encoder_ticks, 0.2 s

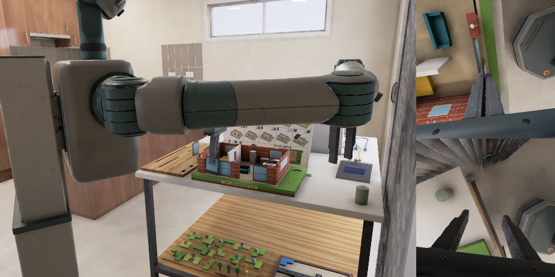R joints 92 38 -84 79 -90 97 -52, 704 -280 178, 0 0 -100, -100 -7 0, 66. L joints 80 38 -85 116 -96 98 22, 512 179 75, -7 10 -99, -83 -56 0, 3. Torso joints 687. Base. Camera -97 -874 478, 47 85 -25, 87 -49 -2
3089,2479,1088,2952,1022,3148,1455,66,2954,2479,1076,3373,958,3166,2299,3,687,0,0,2048

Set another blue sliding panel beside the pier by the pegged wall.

3089,2479,1088,2952,1022,3148,1454,66,2951,2477,1075,3370,954,3164,2298,0,687,0,0,2048
